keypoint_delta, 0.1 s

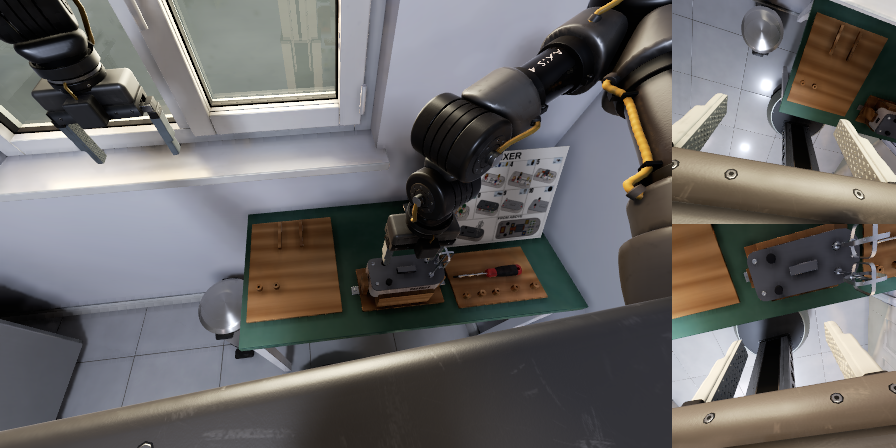R 146 497 251, 0 100 0, 99 0 11, 80. L -334 321 358, 0 100 0, 98 0 18, 110. Base. Camera 802, 0 84 55, 100 0 0

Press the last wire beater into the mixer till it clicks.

R498500497499500500499501500 L502499500500501500500501500 B500500500
